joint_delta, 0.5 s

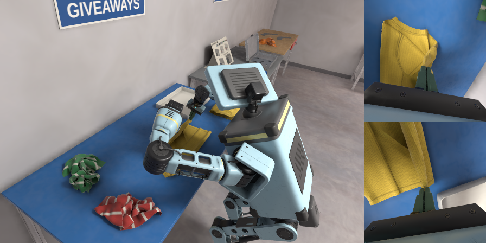R joints 129 48 -92 113 81 -84 -25, 536 -217 869, 25 0 -97, 97 0 25, 2. L joints 137 38 -89 113 89 -91 -15, 513 149 939, 26 1 -97, 97 1 26, 1. Torso joints 311. Base. Camera 0 958 1694, 38 -74 -56, -86 -50 8

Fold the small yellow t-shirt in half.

R480545486621403520588498 L472538454672401538640499 T497 B500500500
